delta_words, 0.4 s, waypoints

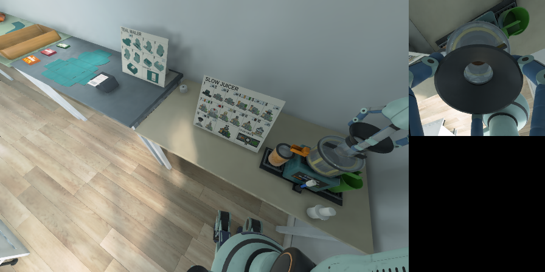R 492 355 216, 0 100 1, 7 1 -100, 91, tips 0 -57 147, 44 27 146, -45 26 147. Base. Camera 1462, 0 85 53, 100 0 0

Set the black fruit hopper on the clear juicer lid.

R down 9 close 2t500501500i500499500m501500500
